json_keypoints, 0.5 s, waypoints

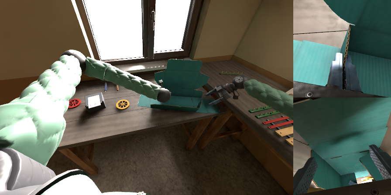R 829 -246 54, -10 61 -78, -99 -16 0, 90. L 788 99 51, 77 13 -62, 16 -99 0, 2. Base. Head 17 42. Camera 141 23 603, 70 22 -67, 29 -96 0
{"right": {"points": [841.5, -318.9, 148.6, 883.7, -236.8, 54.3, 775.0, -254.2, 54.7]}, "left": {"points": [695.3, 83.2, 125.8, 789.7, 87.7, 51.1, 786.1, 109.7, 51.2]}, "base": [0.0, 0.0, 0.000], "head": [0.298, 0.733]}

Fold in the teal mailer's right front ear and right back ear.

{"right": {"points": [860.2, -291.4, 145.1, 911.8, -204.9, 53.0, 783.5, -225.7, 53.3]}, "left": {"points": [696.5, 84.1, 118.4, 790.8, 89.2, 43.7, 787.6, 109.4, 43.8]}, "head": [0.296, 0.733]}
